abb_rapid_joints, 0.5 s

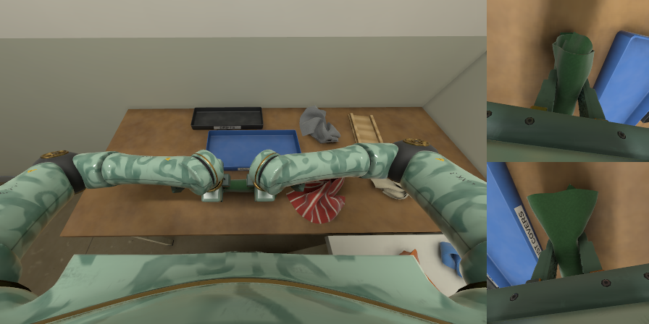R joints 68 25 -93 125 80 -115 46, 358 -50 56, 28 3 -96, -96 -1 -29, 27. L joints 63 31 -88 128 78 -115 43, 356 77 56, 28 -5 -96, 96 1 28, 27. Torso joints 325. Base. Head 0 58. Camera 141 0 546, 53 0 -85, 0 -100 0
T_ROB_R: MoveAbsJ [67.7,24.7,-93.0,124.7,80.3,-114.7,45.8], vmax, fine, tool0;
T_ROB_R: g_MoveTo 27.4;
T_ROB_L: MoveAbsJ [62.7,30.7,-88.1,128.4,78.2,-115.4,42.6], vmax, fine, tool0;
T_ROB_L: g_MoveTo 27.5;
Set_torso [325.0];
Set_base [0.0,0.0,0.0];
Set_head [0.1,58.0];

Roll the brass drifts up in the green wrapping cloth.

T_ROB_R: MoveAbsJ [65.1,24.4,-95.0,125.7,80.3,-114.2,47.9], vmax, fine, tool0;
T_ROB_R: g_MoveTo 18.6;
T_ROB_L: MoveAbsJ [60.3,30.5,-90.3,129.2,78.7,-115.1,44.0], vmax, fine, tool0;
T_ROB_L: g_MoveTo 18.0;
Set_base [0.0,-0.1,0.0];
Set_head [0.2,58.0];
